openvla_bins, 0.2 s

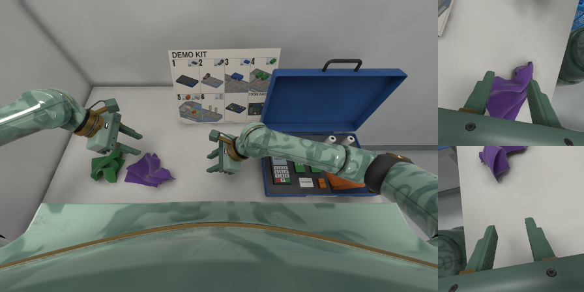R -28 59 586, -61 36 71, 0 -89 45, 39. L -255 -6 530, 48 35 80, 11 88 -46, 45. Base. Head 0 63. Camera 671, 0 -45 -89

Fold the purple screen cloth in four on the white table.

104 139 138 127 115 134 90 112 126 132 129 143 132 104 128 128 128 128 128
